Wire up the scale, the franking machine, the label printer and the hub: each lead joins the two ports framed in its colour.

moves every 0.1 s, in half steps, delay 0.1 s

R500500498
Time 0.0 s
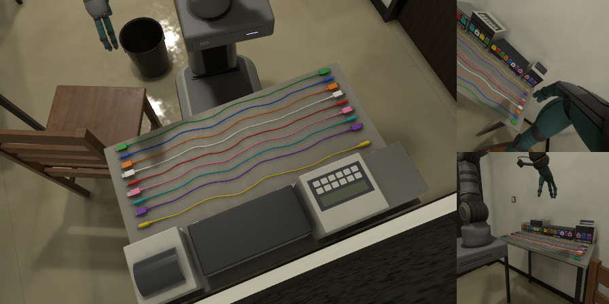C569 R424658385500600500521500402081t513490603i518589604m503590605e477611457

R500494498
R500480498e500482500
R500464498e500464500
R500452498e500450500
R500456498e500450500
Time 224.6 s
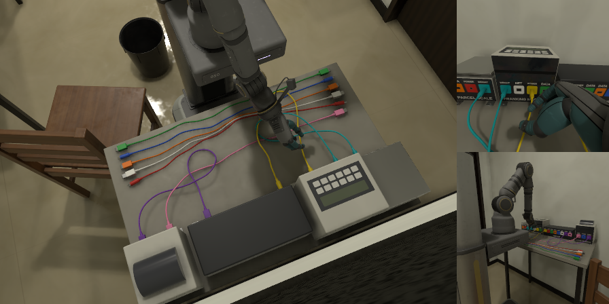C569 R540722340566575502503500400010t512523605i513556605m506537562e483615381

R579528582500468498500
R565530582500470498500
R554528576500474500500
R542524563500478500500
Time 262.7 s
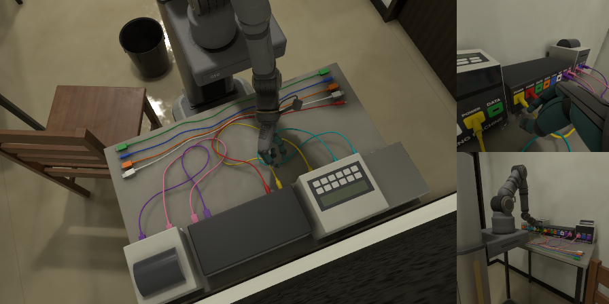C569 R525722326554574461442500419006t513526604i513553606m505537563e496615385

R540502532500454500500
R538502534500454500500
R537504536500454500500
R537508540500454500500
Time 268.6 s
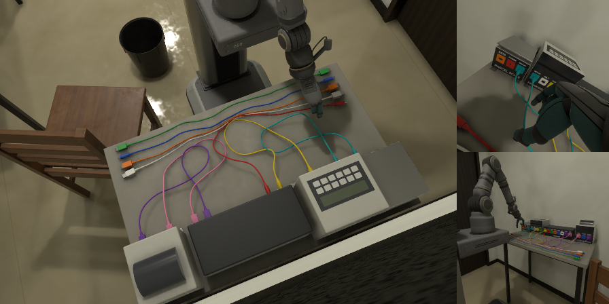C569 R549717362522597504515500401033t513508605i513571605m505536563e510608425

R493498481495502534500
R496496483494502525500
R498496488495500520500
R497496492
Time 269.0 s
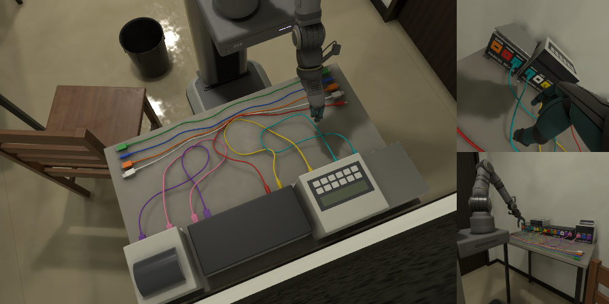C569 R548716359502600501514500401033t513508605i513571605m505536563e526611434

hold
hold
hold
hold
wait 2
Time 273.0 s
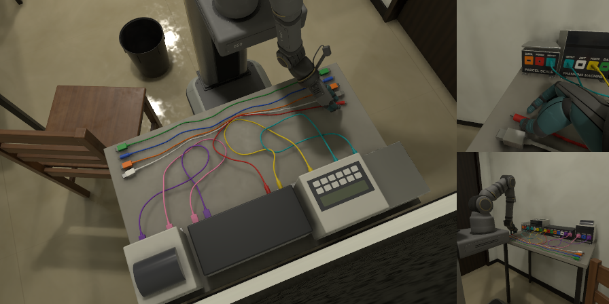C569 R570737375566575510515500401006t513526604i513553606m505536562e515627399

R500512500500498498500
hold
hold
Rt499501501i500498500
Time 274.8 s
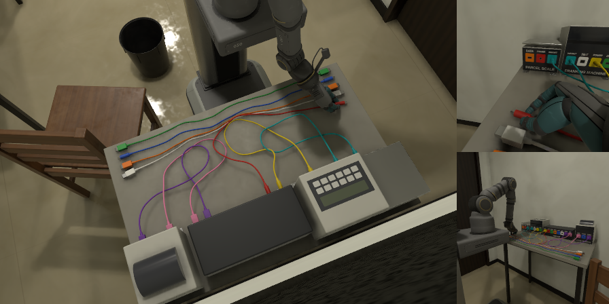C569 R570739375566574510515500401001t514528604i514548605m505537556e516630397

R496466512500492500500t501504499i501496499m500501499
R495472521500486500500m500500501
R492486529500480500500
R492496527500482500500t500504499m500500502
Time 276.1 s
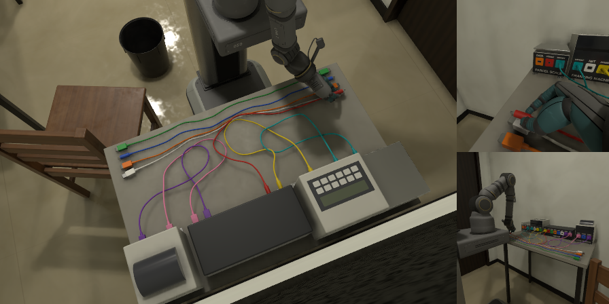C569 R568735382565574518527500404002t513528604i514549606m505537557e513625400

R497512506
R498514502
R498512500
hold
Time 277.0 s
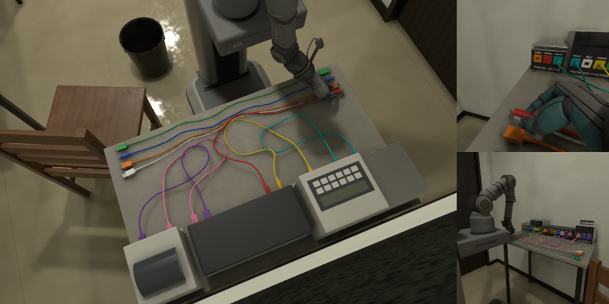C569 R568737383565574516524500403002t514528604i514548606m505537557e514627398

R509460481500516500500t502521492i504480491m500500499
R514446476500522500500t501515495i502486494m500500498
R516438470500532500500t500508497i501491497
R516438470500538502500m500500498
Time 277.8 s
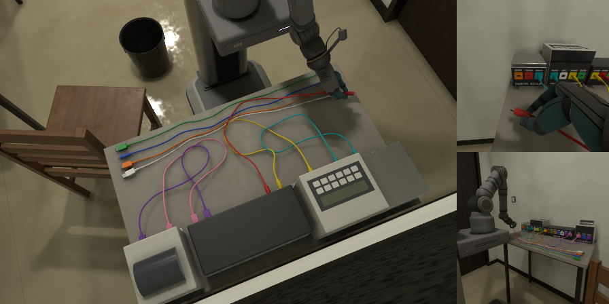C569 R572722373566575490485500401001t514529604i513548605m505537553e517616413

R507500469500544500500
R507502465500544502500
R509504463500544502500
R512502461500546502500
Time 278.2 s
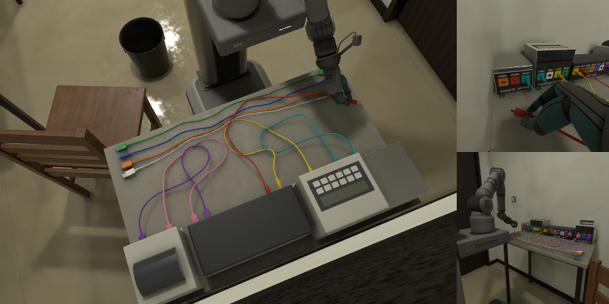C569 R574722367561575475463500407001t514529604i513548605m505537553e521617414

R512504461500546502500
R514502460500546500500
R514502460502544500500
R516502458502544500500
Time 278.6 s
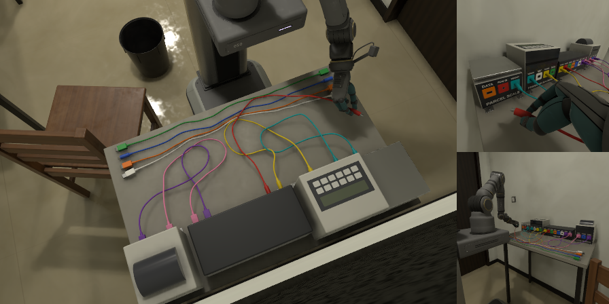C569 R576722359550575458436500423001t514529604i513548605m505537553e528623412

R516502460502544500500
R516504458500544500500
R517508454500544500500
R520514448500544500500
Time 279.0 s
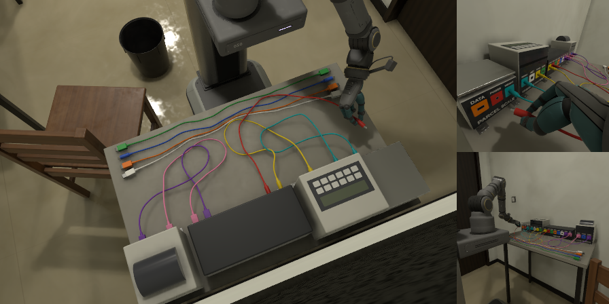C569 R579723351537576446418500443001t514529604i513548605m505537553e534630409

R520520448502538500500
R517522454500532500500t501511497i502488496
R513518464500522500500t501513496i502486495
R510514473500516500500t501511497i502489496
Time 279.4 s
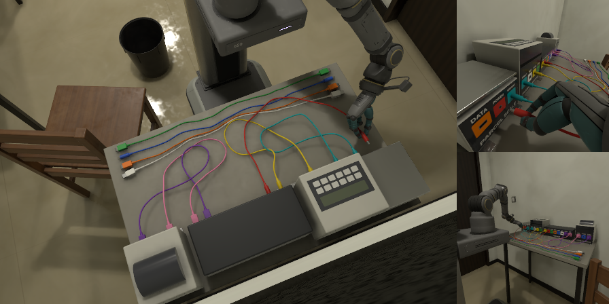C569 R582727343525576441408500461001t514529604i513548605m505537553e538639406

R504508484t501514496i502487495
Rt501509497i502491496
R498500498
hold
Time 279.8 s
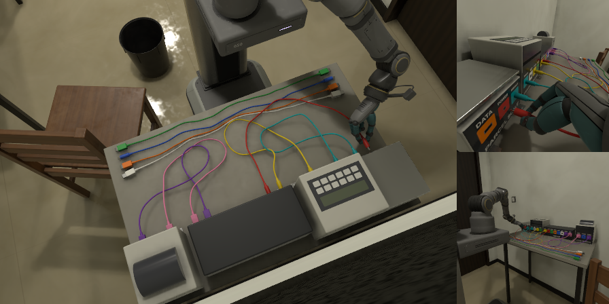C569 R583728340522576439406500465001t514529604i514548605m505537553e540645404

Ri501491497
R498498498
R501502492
R504504484
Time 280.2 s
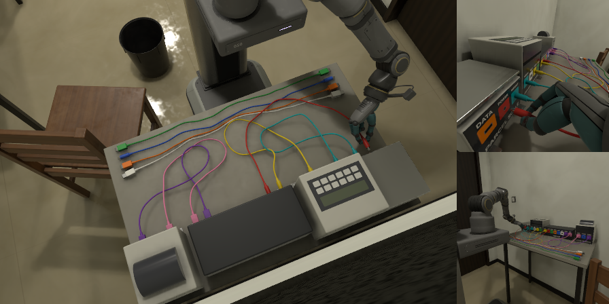C569 R583728340522576439406500465001t514529604i513548605m505537553e540645404

R505504482
R504502484
R502500488500502500500
R501500490
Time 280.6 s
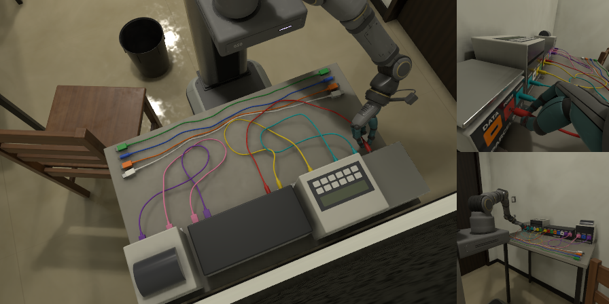C569 R584729337522576439406500465001t514529604i513548605m505537553e541648404

R503500492500510500500
R505500493500516500500
hold
Rt502511497i502488496
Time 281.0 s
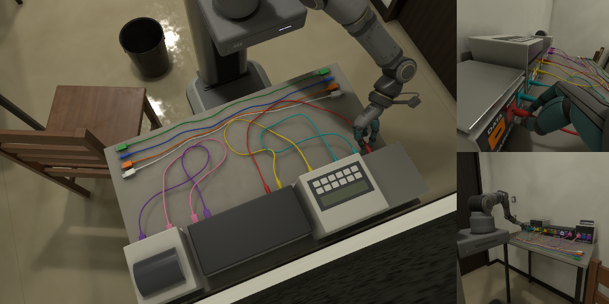C569 R584729337518576438404500471001t513529604i513548605m505537553e542651403

R499498496t502513496i502486495
Rt503515495i503484494
Rt503517494i503482493
Rt504520492i504480490
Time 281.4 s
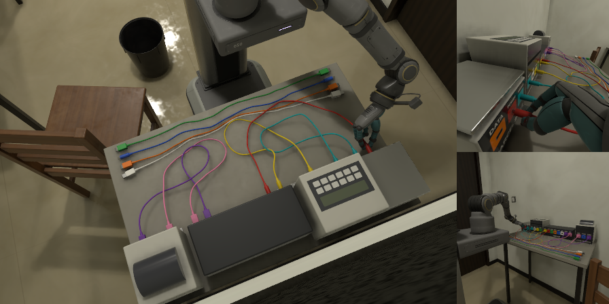C569 R584729336517576438404499473000t513530604i516548606m505537553e542652404

R503498494500502498500i502479490
R505496495500504498500
R501498494500504500500
R497500492500504500500
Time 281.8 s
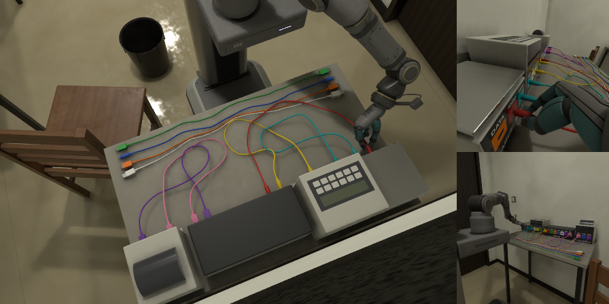C569 R585729336516576438403500475000t513530604i513548605m505537553e543653404

R499502492500504500500
R501504492500504500500
R503500492
hold
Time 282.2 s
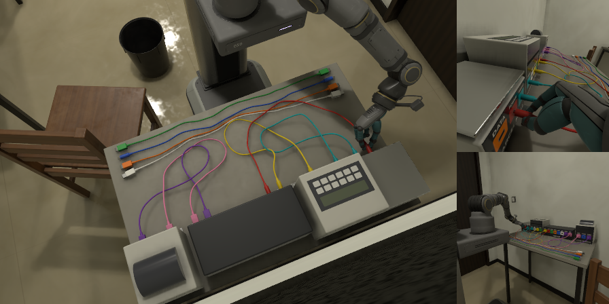C569 R585729336515577438403500477000t512530604i513548605m505537553e543655404

hold
hold
R499498492498502500500
R501498492498504500500t506519492i504480491
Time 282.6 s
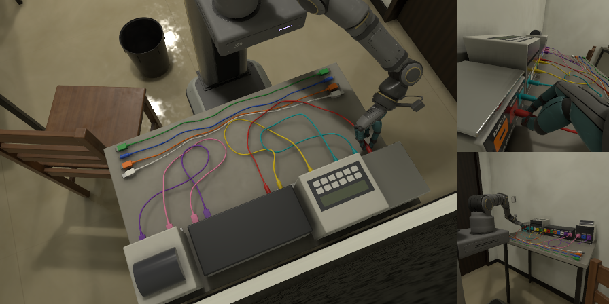C569 R585729336514577437403500477000t512530604i513548605m505537553e543655404

hold
R501498492500504498500t505515495i503485494
R499500494501498494500t502505498i501495498
R494500497501492490500t500499500i499500500
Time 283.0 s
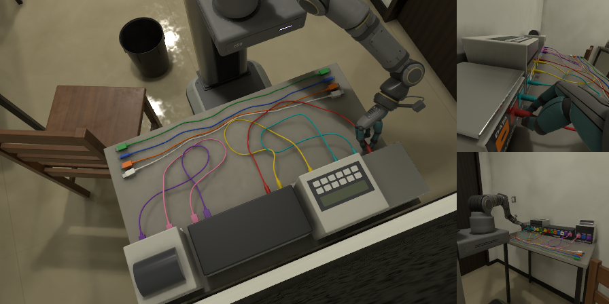C569 R585729336513576437402500479000t512530604i514548606m505537553e544656404

Rt500498500i499501500
Rt500498500i500501500
Rt501498500i500502500
Rt501495500i500506499m500500501
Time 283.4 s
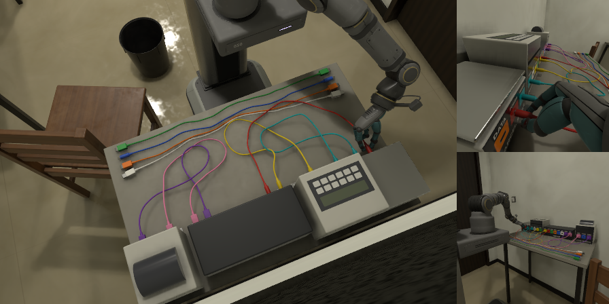C569 R585729335519576438403504476004t512527604i513551606m505537553e542652403

Rt501495500m500499504
hold
Rt500499500m500500506
R498498502500498498500
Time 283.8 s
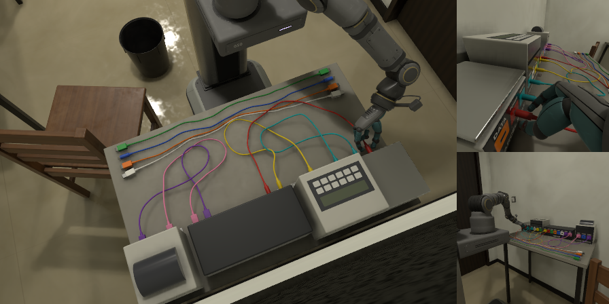C569 R585729335519576438403504476011t512523604i513556605m505536557e542652403

R491496507502492486500m500500504
R484494514506486475500m500500502
R479492519507484465500m500500502
R481492521509484465500
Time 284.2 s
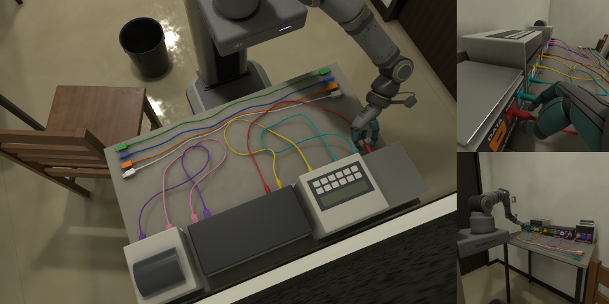C569 R583728337532574441406516469011t512523604i513556605m505536561e537643402

R488494516508488475500
hold
hold
hold
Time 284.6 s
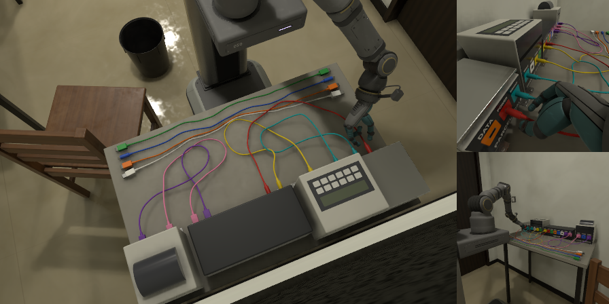C569 R582728340543572445410527465011t512523604i513556605m505536562e532637402

R500502500494500513500
R502504500488500529500
R506506501484500538500
R508506501484500538500
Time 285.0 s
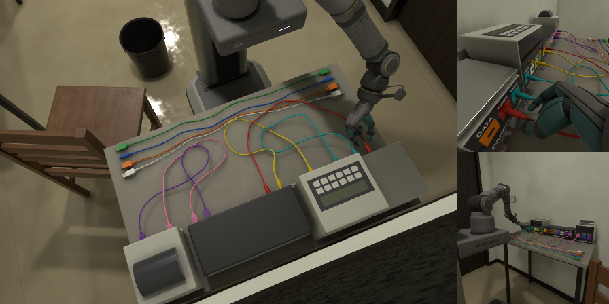C569 R582728340536573442408517464011t512523604i513556605m505536562e534639402

R504504501488500527500
hold
hold
hold
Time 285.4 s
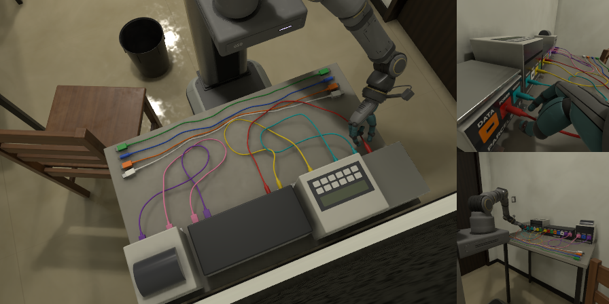C569 R583729340525574438407501464011t512523604i513556605m505536562e540645404

R498498500500500500500
hold
R501496496500500502500
R503496494t500502500
R503498494t500504500i499497500
hold
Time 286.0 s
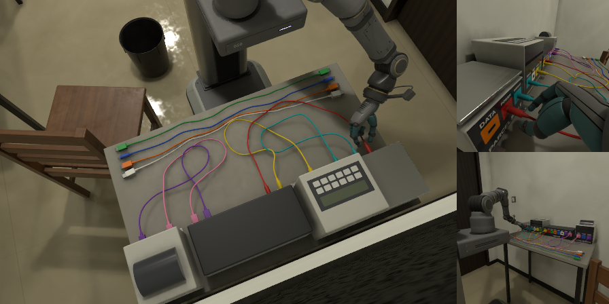C569 R583729339524574437407500464010t512524604i513556605m505536562e540646404

Rt500503500
Rt500503500i500496500
Rt500503500
Rt500503500i500496500
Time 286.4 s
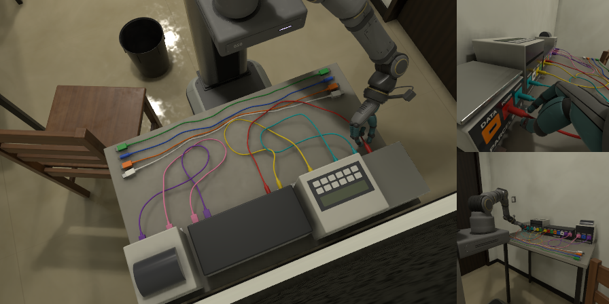C569 R583729339524574437407500464004t513528604i513552605m505537562e541646404

Rt500503500i500496500
Rt500503500i500496500
Rt500503500i500496500
Rt500504500i501496500
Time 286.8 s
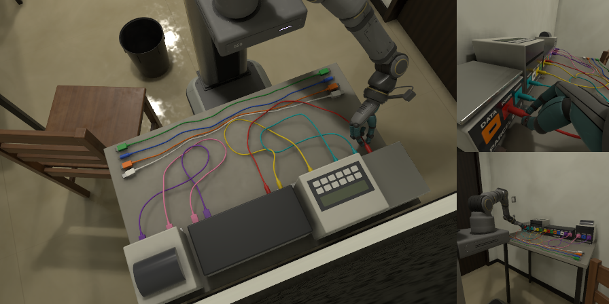C569 R583729339524574437407500464000t513531604i513548605m505537562e541646404

Rt500501499i500498499
Rt501507498i502492498m500500498
Rt501512496i502488495m500500497
hold
Rm500500497
hold
R498498498i502488496m500500497
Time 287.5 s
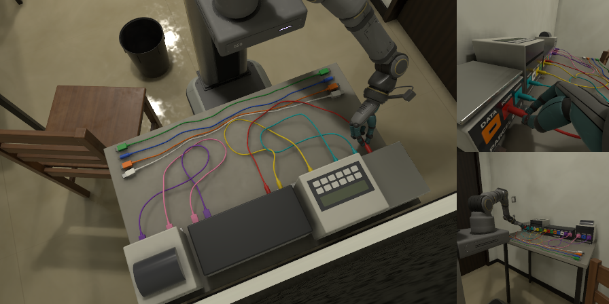C569 R583729339524574437407500464000t513533604i513547605m506537559e541646404

R499498496
R501498494500504500500
R503498490500506500500m500500498
R506498487500508500500
R506498485500510500500
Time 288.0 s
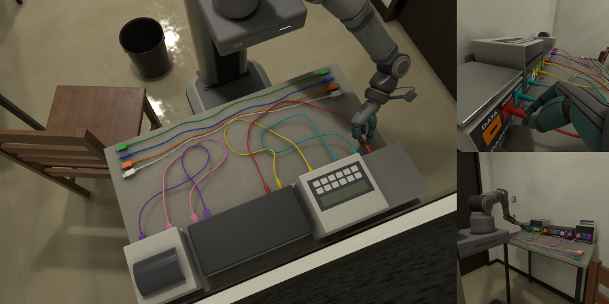C569 R584729339522574437406499466000t511533604i513547606m506537555e541647404

R507498483m500500498
R507500483500506500500
R505500482
hold
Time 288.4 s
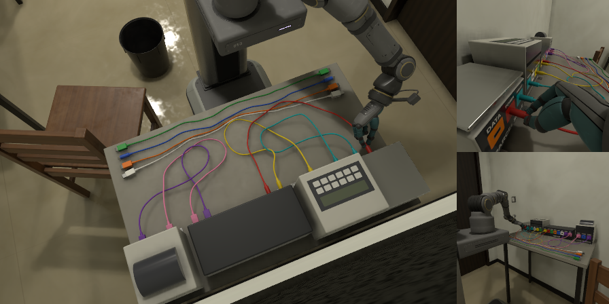C569 R584728337519575436405499470000t509533604i513547606m506537554e542650404

hold
hold
R501500494500496498500t504508497i502489496m500501500
R495498503500492498500t504502499i501495498m500500502
R495494509500490500500t504496500i500502499m500499506
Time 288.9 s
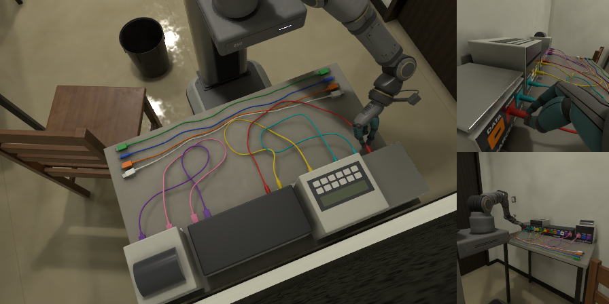C569 R584728338520575437405500470000t509533604i513548606m506537553e542650404

R492488513498490500500t503496501i500502500m500499508
R493480519500484500500t502491501i499508500
R493472521500478500500
R492470527500468500500t500495500
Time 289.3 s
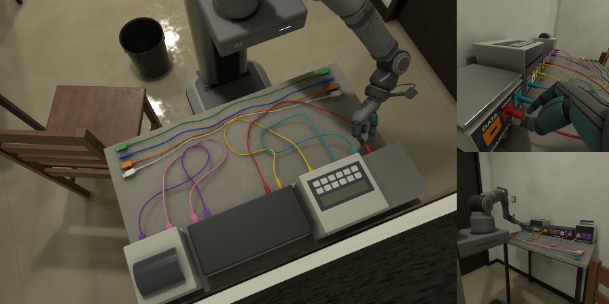C569 R583725341526574439408500460007t513525605i513554605m506536562e539642405

R491472533500462500500i500502500
R490480539500458500500
R490488543500458500500
R490496545500458500500
